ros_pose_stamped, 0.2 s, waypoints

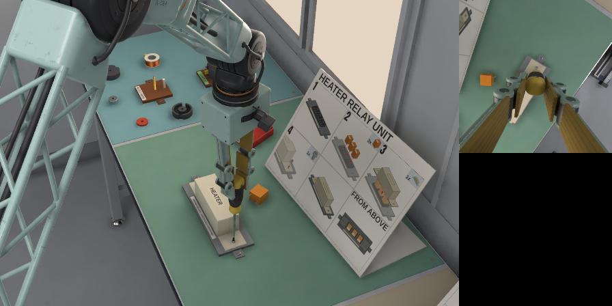R 550 -637 203, 0 0 -100, -39 92 0, 32. Base. Camera -397 -238 1206, 69 -28 -67, -38 -93 0
pose: {position: {x: 0.5503, y: -0.6374, z: 0.2034}, orientation: {x: -0.201, y: 0.980, z: 0.000, w: 0.000}}
gripper: {position: 0.0315}
base: {forward: 0.0000, left: 0.0000, turn_left: 0.000}

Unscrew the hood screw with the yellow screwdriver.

pose: {position: {x: 0.5512, y: -0.6370, z: 0.2024}, orientation: {x: -0.339, y: 0.941, z: 0.001, w: 0.000}}
gripper: {position: 0.0004}
